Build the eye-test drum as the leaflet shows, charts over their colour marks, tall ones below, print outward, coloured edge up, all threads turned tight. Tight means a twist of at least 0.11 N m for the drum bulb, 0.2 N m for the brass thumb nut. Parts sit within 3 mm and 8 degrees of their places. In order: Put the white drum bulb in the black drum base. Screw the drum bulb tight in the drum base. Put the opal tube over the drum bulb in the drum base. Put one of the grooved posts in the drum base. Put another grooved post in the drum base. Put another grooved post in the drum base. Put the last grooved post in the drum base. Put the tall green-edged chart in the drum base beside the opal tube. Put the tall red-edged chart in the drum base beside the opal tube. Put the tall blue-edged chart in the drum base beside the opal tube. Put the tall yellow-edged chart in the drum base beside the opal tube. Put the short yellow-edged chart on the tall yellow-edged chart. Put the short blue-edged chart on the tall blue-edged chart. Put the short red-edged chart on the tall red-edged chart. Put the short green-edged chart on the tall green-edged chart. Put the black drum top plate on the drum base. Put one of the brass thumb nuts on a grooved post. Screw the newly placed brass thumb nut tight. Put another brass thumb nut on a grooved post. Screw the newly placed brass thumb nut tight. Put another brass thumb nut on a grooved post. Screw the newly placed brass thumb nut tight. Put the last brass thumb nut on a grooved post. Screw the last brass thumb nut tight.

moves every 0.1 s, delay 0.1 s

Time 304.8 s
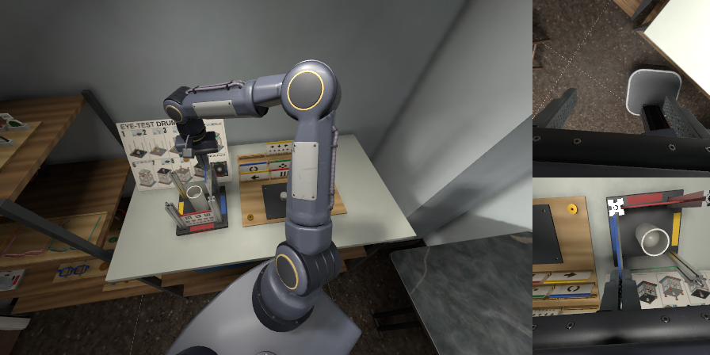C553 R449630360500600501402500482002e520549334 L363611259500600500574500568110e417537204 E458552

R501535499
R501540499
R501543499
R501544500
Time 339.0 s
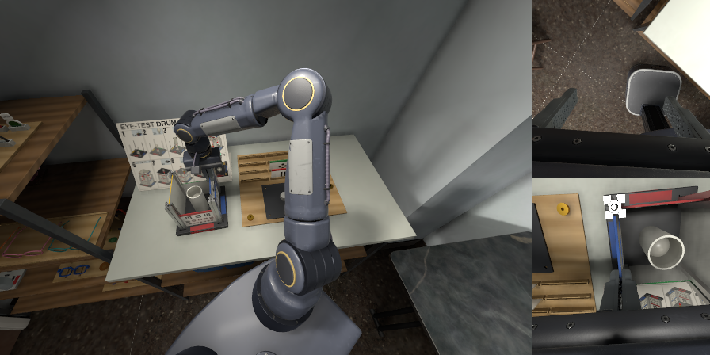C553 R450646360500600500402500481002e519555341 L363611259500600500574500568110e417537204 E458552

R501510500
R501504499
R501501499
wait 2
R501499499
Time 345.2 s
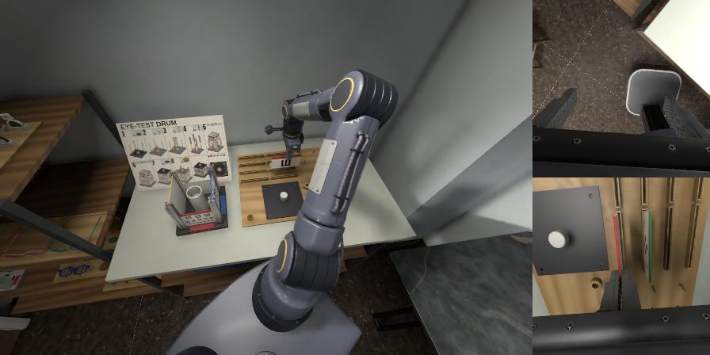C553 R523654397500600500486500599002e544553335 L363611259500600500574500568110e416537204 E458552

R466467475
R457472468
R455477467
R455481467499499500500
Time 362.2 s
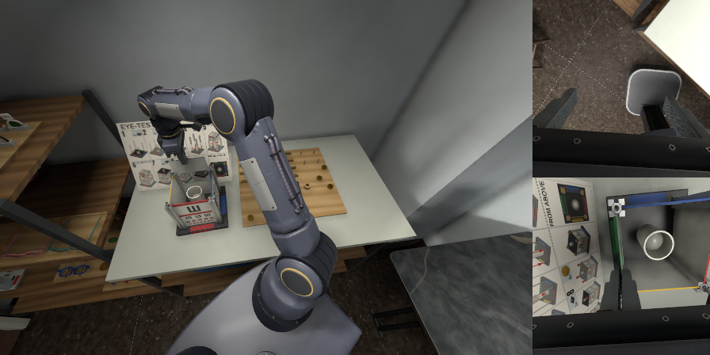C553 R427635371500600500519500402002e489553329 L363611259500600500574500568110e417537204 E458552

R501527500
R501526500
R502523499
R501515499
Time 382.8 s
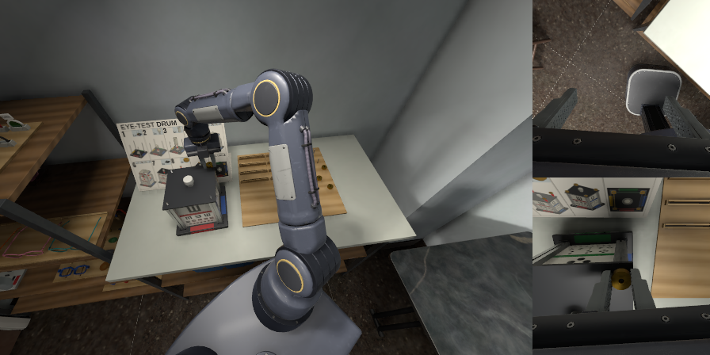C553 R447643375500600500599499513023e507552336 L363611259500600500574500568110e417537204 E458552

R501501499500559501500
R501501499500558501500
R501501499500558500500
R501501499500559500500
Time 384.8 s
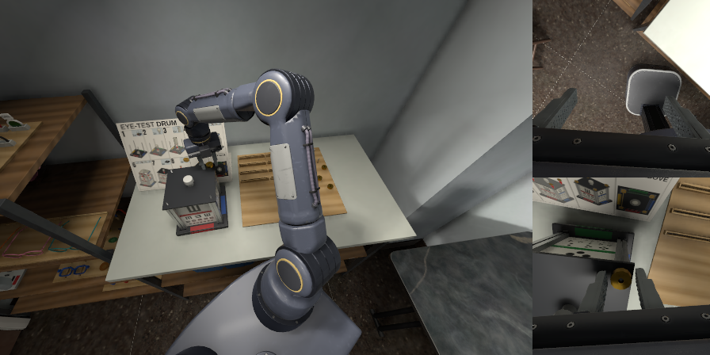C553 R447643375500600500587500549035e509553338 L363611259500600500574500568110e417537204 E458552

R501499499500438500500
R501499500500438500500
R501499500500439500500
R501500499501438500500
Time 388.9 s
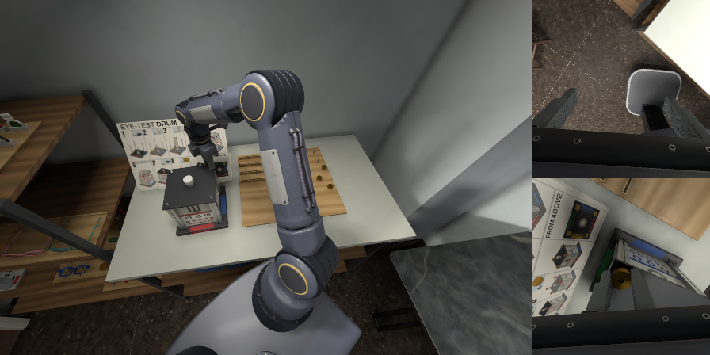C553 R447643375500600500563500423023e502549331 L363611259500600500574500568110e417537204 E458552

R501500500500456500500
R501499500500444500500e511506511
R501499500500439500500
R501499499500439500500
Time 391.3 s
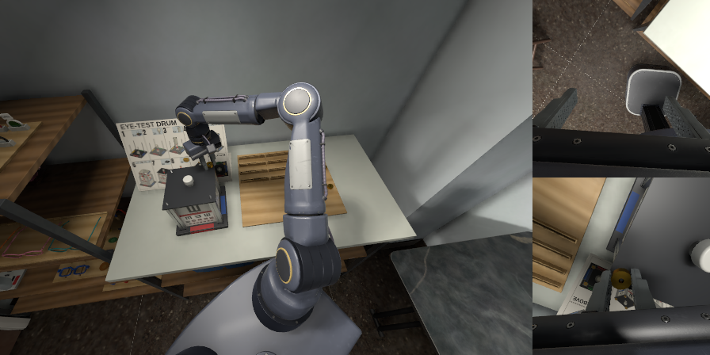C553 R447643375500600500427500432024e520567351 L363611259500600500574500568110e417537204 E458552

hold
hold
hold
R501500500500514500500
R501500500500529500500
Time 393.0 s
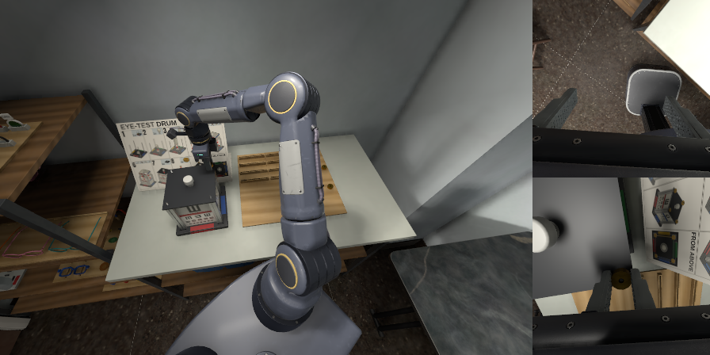C553 R447643375500600500501500600023e513557343 L363611259500600500574500568110e417537204 E458552

R501500499500559500500
R501500499500559500500
R501500499500559501500
R501500499500559501500
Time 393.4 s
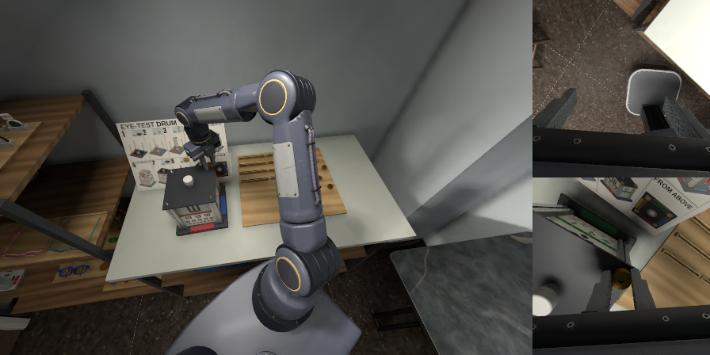C553 R447643375500600500576500565023e510554339 L363611259500600500574500568110e417537204 E458552

R501500499500559500500
R501500499500560500500e492497494
R501500499500558500500
R501500499500556500500
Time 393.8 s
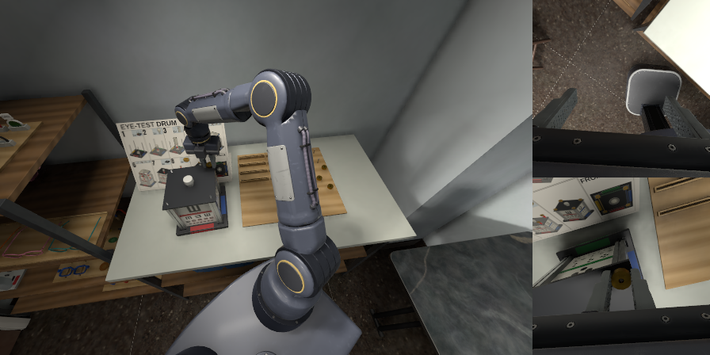C553 R447643375500600500599500486023e506551335 L363611259500600500574500568110e417537204 E458552

R501500499500546501500
R501500499500531501512
R501500499500503500500
R501500499500477500500
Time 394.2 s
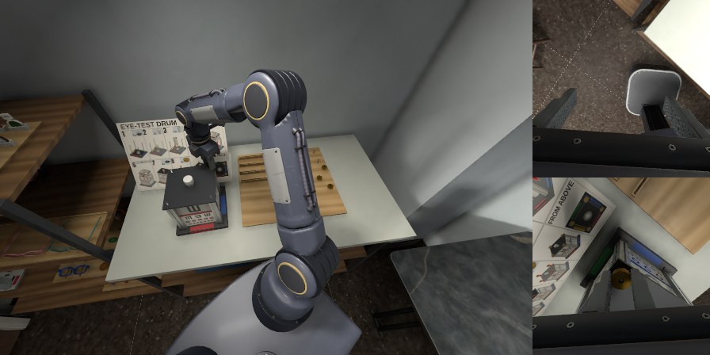C553 R447643375500600500577500436023e504550332 L363611259500600500574500568110e417537204 E458552

R501500499500456500500
R501500500500445500500
R501499500500439500500
R501499500500438500500
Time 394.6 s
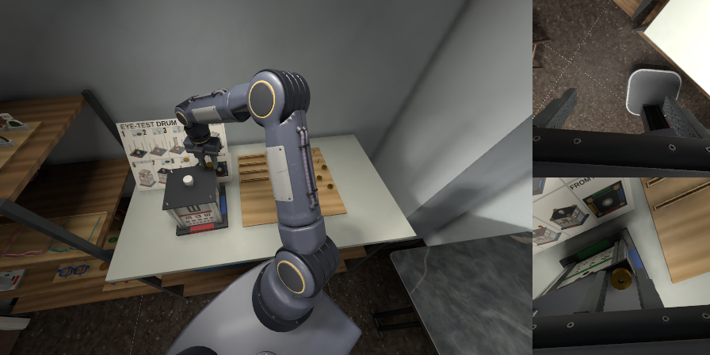C553 R447643375500600500600500494035e506551335 L363611259500600500574500568110e417537204 E458552

R501499499500438500500e510508512
R501499499500438500500
R501499500500438500500
R501499500500439500500
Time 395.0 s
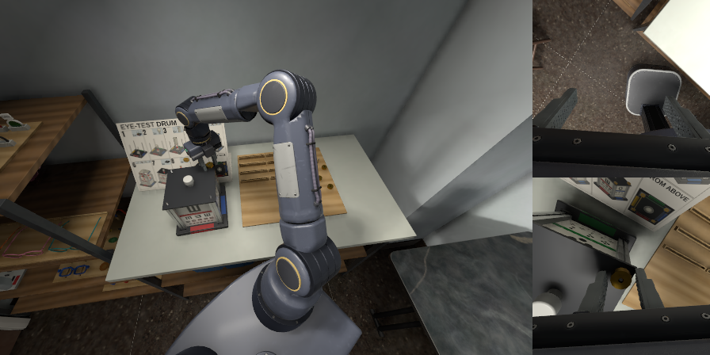C553 R447643375500600500569500573035e510554339 L363611259500600500574500568110e417537204 E458552

R501500500500438500500
R501500499500439500500
R500499499500439500500
R500499499500438500500e508511511
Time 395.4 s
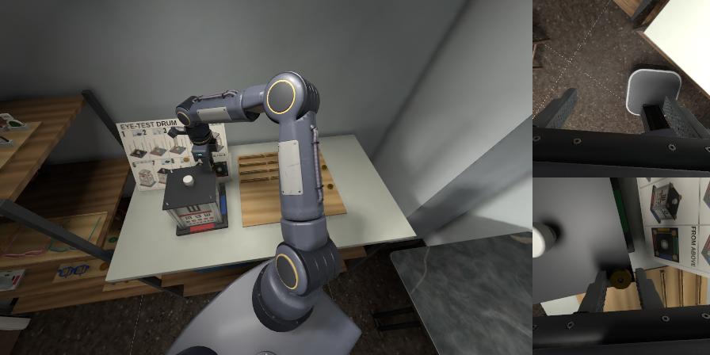C553 R447644375500600500487500599035e513557342 L363611259500600500574500568110e417537204 E458552

R501500499501439500500
R501500499501439500500
R501499499500437500500
R501499499500437500500
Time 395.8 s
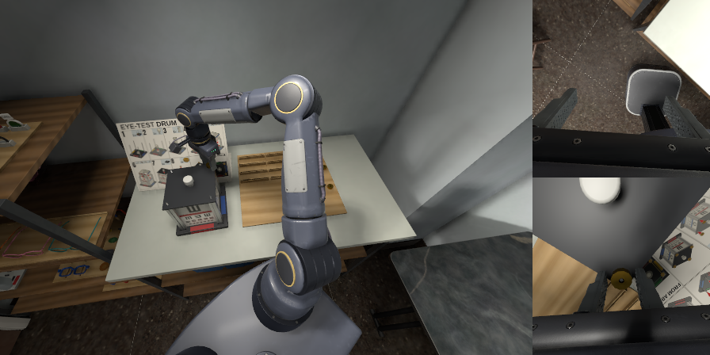C553 R447644374500600500415500553035e516560346 L363611259500600500574500568110e417537204 E458552

R501499500500439500500e507513510
R501500499500439500500
R500500500500439500500
R500499499500440500479
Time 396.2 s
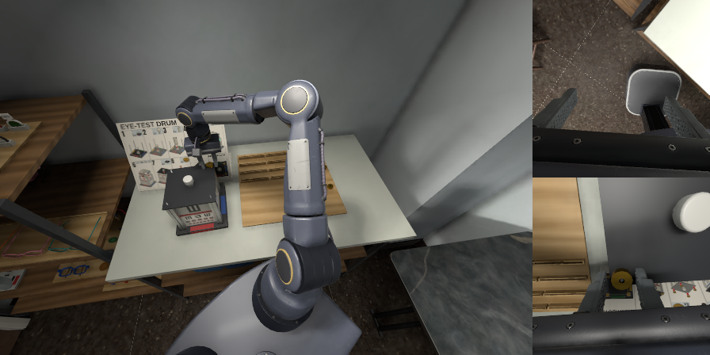C553 R447643375500600500405500469035e519565350 L363611259500600500574500568110e417537204 E458552

R501499499500451500500
R501499499500465500500
R501499499500482500500
hold
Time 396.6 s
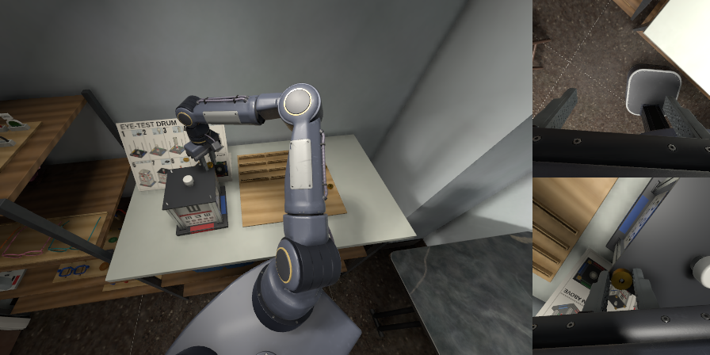C553 R447643375500600500441500419024e520568352 L363611259500600500574500568110e417537204 E458552

hold
hold
hold
R501500500500514500500
R501500500500530500500e498497498
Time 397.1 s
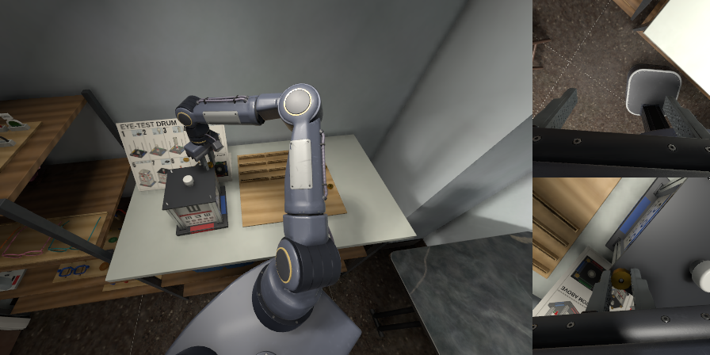C553 R447643375500600500441500419023e520568352 L363611259500600500574500568110e417537204 E458552

R501500500500546500500
R501500500500556500500
R501500500500561500500
R501500500500561500500e495491493
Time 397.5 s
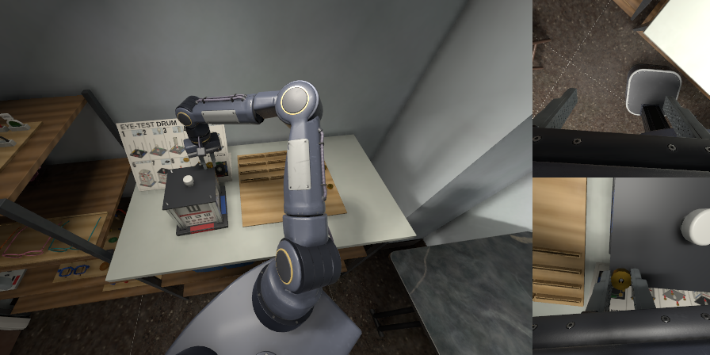C553 R447643375500600500403500474023e519566350 L363611259500600500574500568110e417537204 E458552

R501500500500561500500
R501500500500563500500
R501500500500562500500
R501500500500562500500
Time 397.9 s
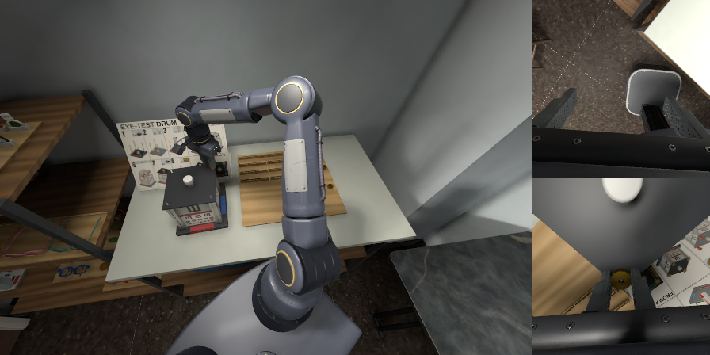C553 R447643375500600500418500558023e516561347 L363611259500600500574500568110e417537204 E458552

R501500500500561500500e494493493
R501500500500562500500
R501500500500562500500
R501500499500561500500
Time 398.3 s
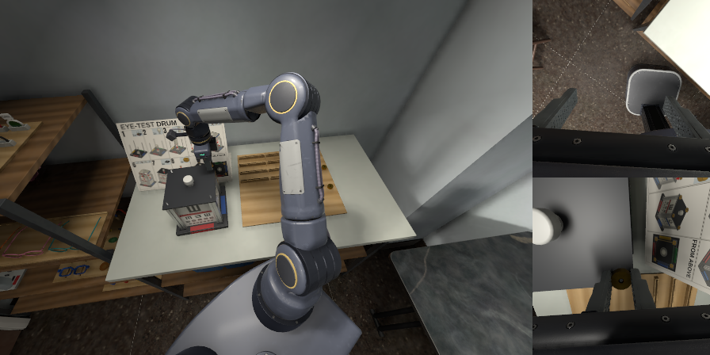C553 R447643375500600500492500600023e514558343 L363611259500600500574500568110e417537204 E458552

R501500499500561500500
R501500499500562500500
R501500499500562500500e492495493
R501500499500561500500
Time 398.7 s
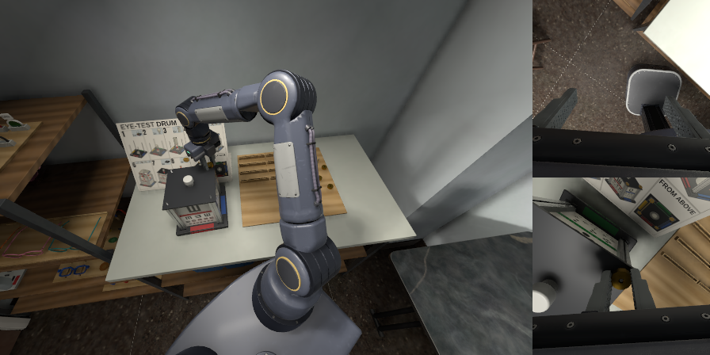C553 R447643375500600500572500570023e510554339 L363611259500600500574500568110e417537204 E458552

R501500499500562500500
R501500499500563500500
R501500499500561500500
R501500499500560500500
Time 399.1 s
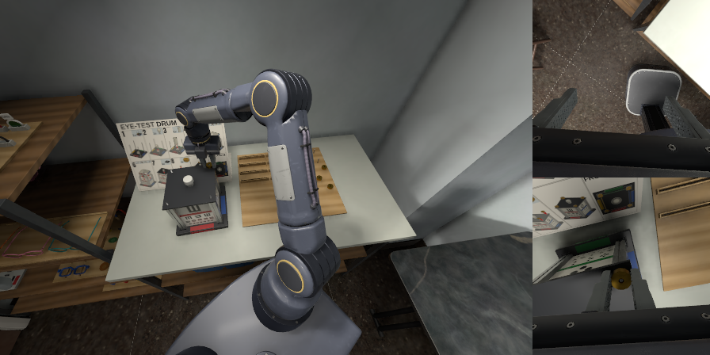C553 R447643375500600500599500489023e507552336 L363611259500600500574500568110e417537204 E458552

R501500499500548500500
R501500499500531500512
R501500499500503500500
R501500499500478500500
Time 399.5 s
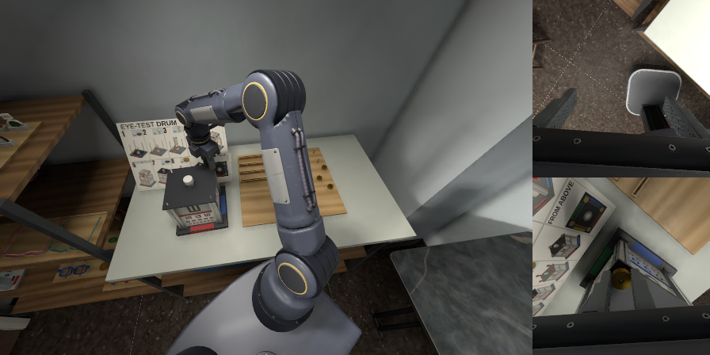C553 R447643375500600500577500436023e503550332 L363611259500600500574500568110e417537204 E458552

R501500499500456500500e509506510
R501499500500444500500
R501499500500440500500
R501499499500439500500
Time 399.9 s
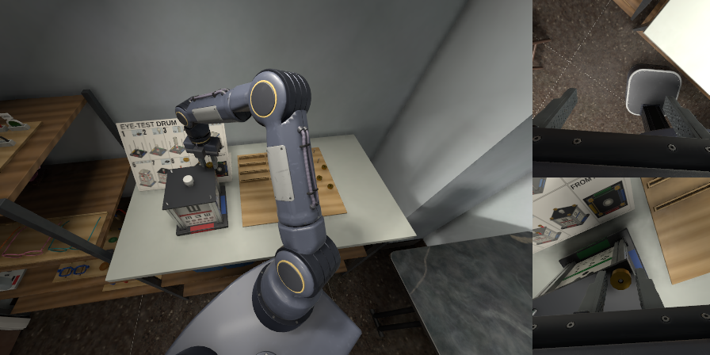C553 R447643375500600500600500495035e506551335 L363611259500600500574500568110e417537204 E458552

R501500499500438500500
R501499500500439500500
R501499500500439500500
R501499499500438500500
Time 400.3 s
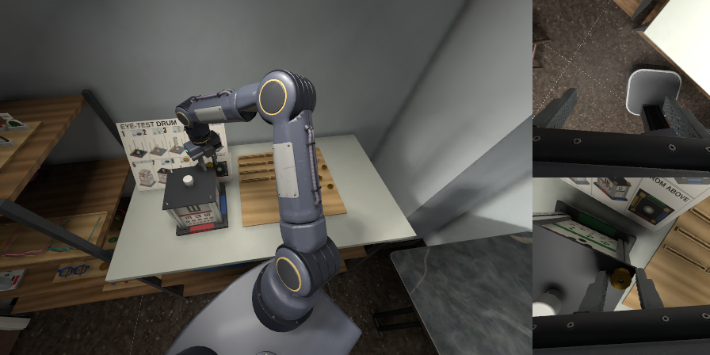C553 R447643375500600500568500573035e510554339 L363611259500600500574500568110e417537204 E458552

R501500499500438500500e509510512
R500500499500439500500
R501499500500439500500
R500499499501439500500
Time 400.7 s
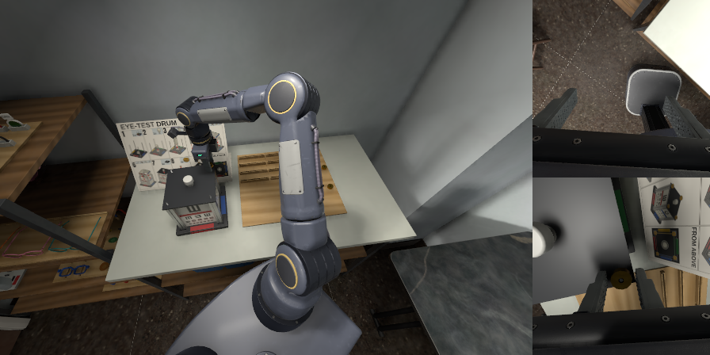C553 R447644375500600500487500599035e513557343 L363611259500600500574500568110e417537204 E458552

R501499499501439500500
R501500499500437500500
R501500500500438500500e507512511
R501500500500438500500
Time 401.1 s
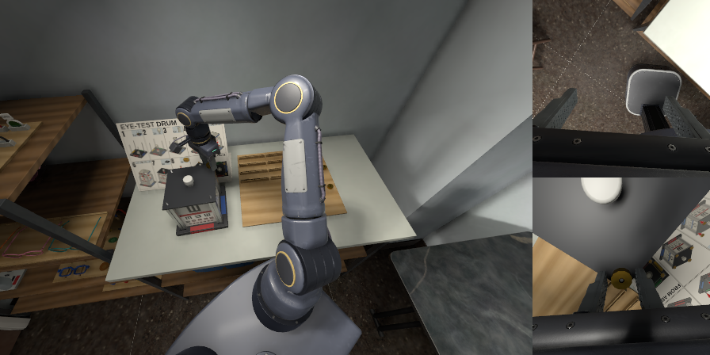C553 R447644375500600500415500553035e516560346 L363611259500600500574500568110e417537204 E458552

R501499499500439500500
R501499499500439500500
R500499499501439500500e506513509
R501499499501441500479
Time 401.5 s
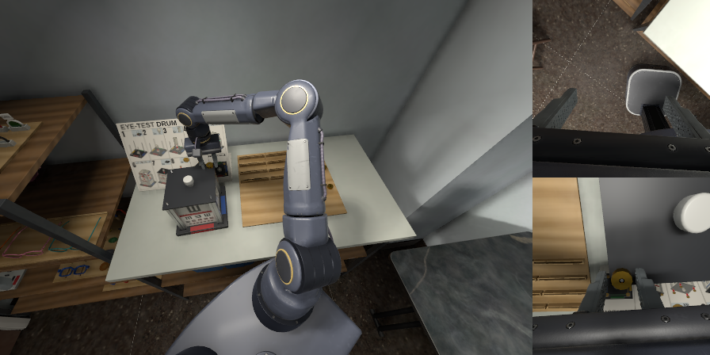C553 R447644375500600500405500469035e519565350 L363611259500600500574500568110e417537204 E458552

R501500499500452500500
R501499500500467500500
R500499500500483500500
R501499499500494500500
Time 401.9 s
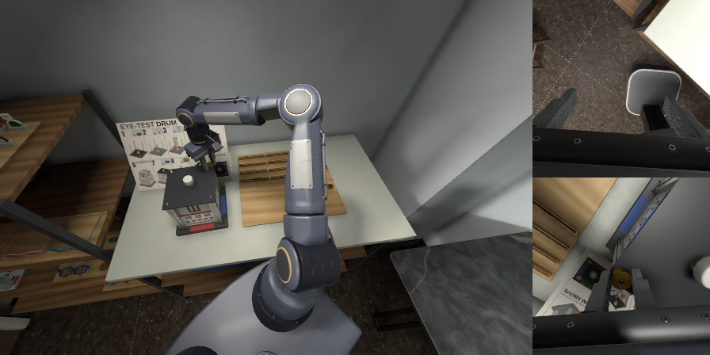C553 R447644375500600500440500420024e521569352 L363611259500600500574500568110e417537204 E458552

R501499499500499500500
hold
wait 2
R501499499500515500500
R501499499500531500500
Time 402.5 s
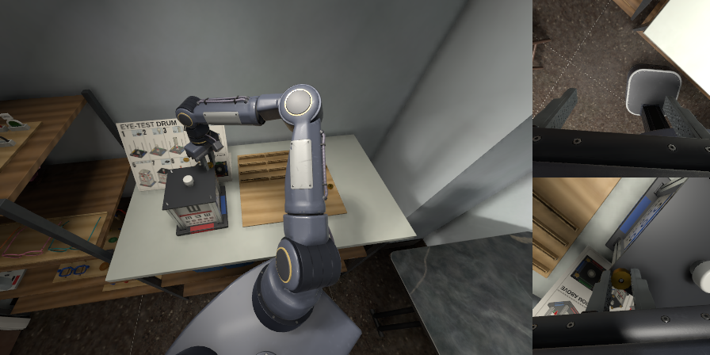C553 R447644375500600500442500418023e521569352 L363611259500600500574500568110e417537204 E458552

R501500499500546500500
R501500499500556500500e495492495
R501500499500561500500
R501500499500562500500
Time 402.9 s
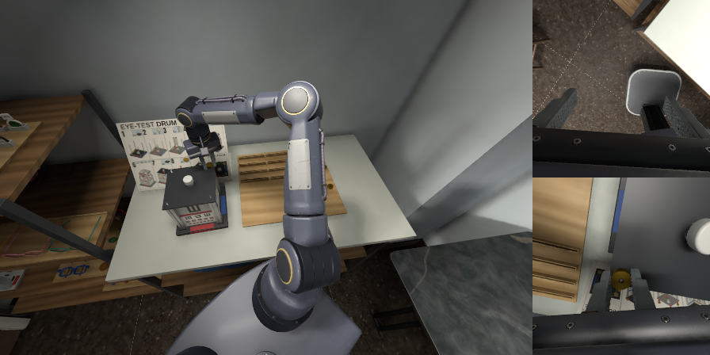C553 R447644375500600500407500464023e519566350 L363611259500600500574500568110e417537204 E458552

R501500499500562500500
R501500499500562501500
R501500499500563501500
R501500499500563500500e494493493
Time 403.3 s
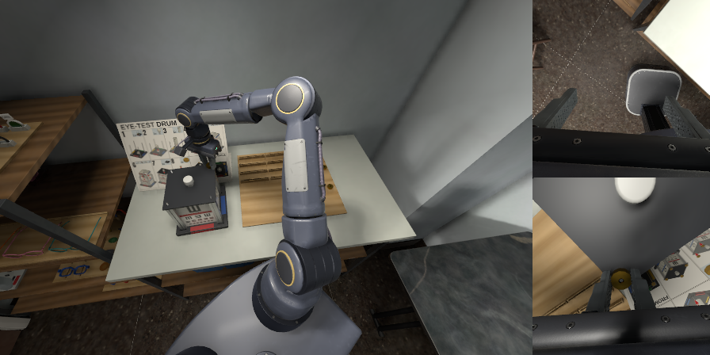C553 R447644375500600500413500549023e516561347 L363611259500600500574500568110e417537204 E458552

R501500499500563500500
R501500499500563500500
R501500499500563500500
R501500499500562500500
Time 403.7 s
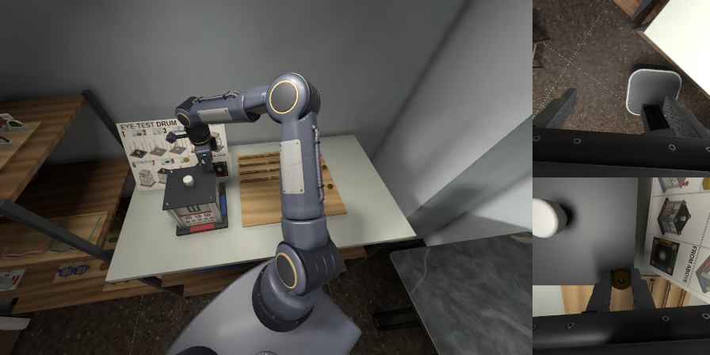C553 R447644375500600500483500599023e513558343 L363611259500600500574500568110e417537204 E458552

R501500499500562500500
R501500499500563500500
R501500499500562500500e493495493
R501500499500563501500
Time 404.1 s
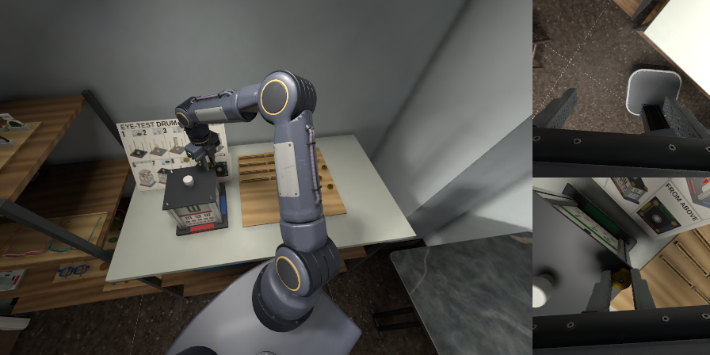C553 R447644375500600500565500576023e510554339 L363611259500600500574500568110e417537204 E458552

R501500499500563501500
R501500499500562500500
R501500499500563500500
R501500499500561500500
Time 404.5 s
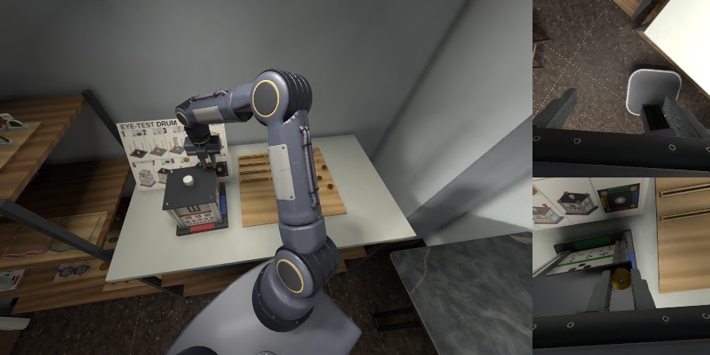C553 R447644375500600500600500497023e506552336 L363611259500600500574500568110e417537204 E458552

R501500499500548500500
R501500499500532500512
R501500499500505500500
R501500499500480500500e505504506
